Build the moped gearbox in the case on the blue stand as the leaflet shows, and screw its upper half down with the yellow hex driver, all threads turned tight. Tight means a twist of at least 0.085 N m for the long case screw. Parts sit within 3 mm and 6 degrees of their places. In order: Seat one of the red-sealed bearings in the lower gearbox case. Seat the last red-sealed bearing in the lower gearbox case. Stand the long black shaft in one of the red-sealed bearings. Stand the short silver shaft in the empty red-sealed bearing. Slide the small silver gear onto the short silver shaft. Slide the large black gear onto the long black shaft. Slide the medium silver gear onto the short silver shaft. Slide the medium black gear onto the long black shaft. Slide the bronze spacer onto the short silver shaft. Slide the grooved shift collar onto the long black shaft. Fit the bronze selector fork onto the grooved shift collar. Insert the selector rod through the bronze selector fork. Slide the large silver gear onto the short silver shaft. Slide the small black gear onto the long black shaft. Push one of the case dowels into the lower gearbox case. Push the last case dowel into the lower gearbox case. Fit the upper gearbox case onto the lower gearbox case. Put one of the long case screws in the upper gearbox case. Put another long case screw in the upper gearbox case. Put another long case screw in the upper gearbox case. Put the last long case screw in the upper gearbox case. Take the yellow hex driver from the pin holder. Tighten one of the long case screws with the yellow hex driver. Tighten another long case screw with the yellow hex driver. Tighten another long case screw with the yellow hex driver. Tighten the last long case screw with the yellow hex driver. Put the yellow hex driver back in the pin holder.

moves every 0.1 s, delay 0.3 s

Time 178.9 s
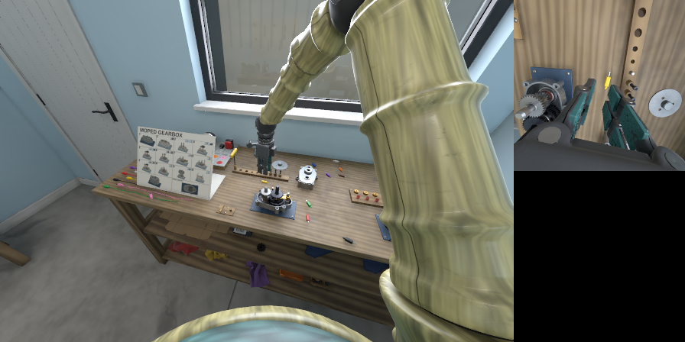C538 R507627420499600501542500591024e538490334

R492522523501493500500
R496523510
R499518502
R500509499
hold
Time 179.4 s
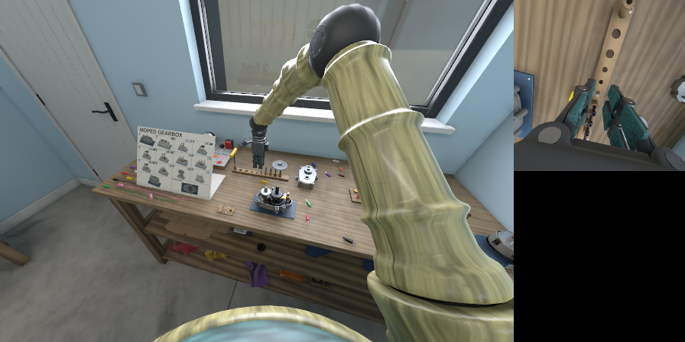C538 R501637436499600501526499596024e537505346

R500499500500500500500
hold
hold
R499506499
R498511499
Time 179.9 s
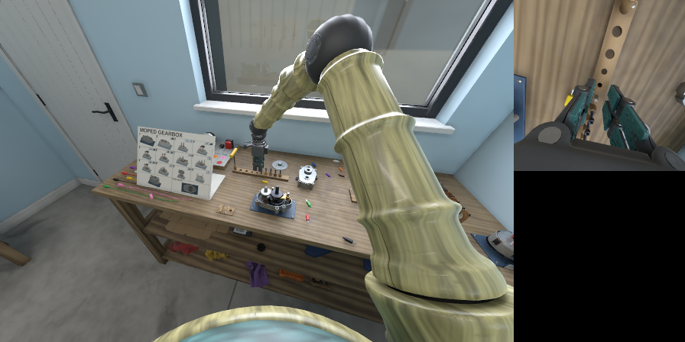C538 R502638436499600501527499596024e536506347

R499514500
R500512500
R500507499
hold
hold
